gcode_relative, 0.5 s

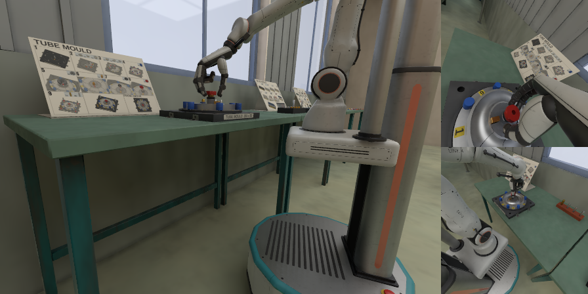R 514 75 928, 0 1 -100, 87 50 0, 44, tips 21 30 177, 34 96 179, 9 95 178, -14 57 94, -31 56 84. Base. Camera 161 920 888, 33 -92 -21, -94 -34 3

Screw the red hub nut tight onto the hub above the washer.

G91 G1 X-0.4 Y-0.3 Z-0.5 A0.1 B0.1 C-15.4 S20.5
M100 (thumb) 3.3 35.1 -9.1
M100 (index) -2.4 -17.5 -5.7
M100 (middle) -0.9 -13.8 -6.1
M100 (ring) 0.1 -0.5 -4.8
M100 (little) 1.2 1.0 -4.8
